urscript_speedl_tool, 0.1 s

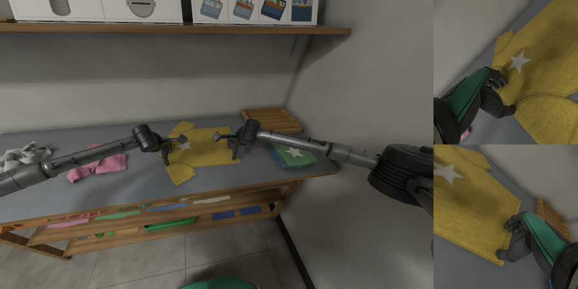R 79 463 457, -1 100 1, -13 -2 99, 55, tips 15 12 124, 21 82 125, 4 82 125, -12 83 122, -28 84 110. L -200 467 424, -1 100 1, 13 1 -99, 56, tips 15 -11 124, 21 -82 125, 4 -82 125, -12 -83 122, -28 -85 109. Base. Head -9 34. Camera 1282, 1 68 74, 100 -2 0

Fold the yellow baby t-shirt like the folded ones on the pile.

speedl(in_tool([0.000, -0.003, 0.017, 0.00, 0.00, 0.00]), a=5) # right
rq_move(109) # right
set_thumb([0.000, 0.000, 0.000]) # right
set_index([0.000, 0.000, 0.000]) # right
set_middle([0.000, 0.000, 0.000]) # right
set_ring([0.000, 0.000, 0.000]) # right
set_little([0.000, 0.000, 0.000]) # right
speedl(in_tool([0.000, 0.000, 0.000, 0.00, 0.00, 0.00]), a=5) # left
rq_move(107) # left
set_thumb([0.000, 0.000, 0.000]) # left
set_index([0.000, 0.000, 0.000]) # left
set_middle([0.000, 0.000, 0.000]) # left
set_ring([0.000, 0.000, 0.000]) # left
set_little([0.000, 0.000, 0.000]) # left
set_base([0.000, 0.000, 0.00])
set_head([0.00, 0.00])
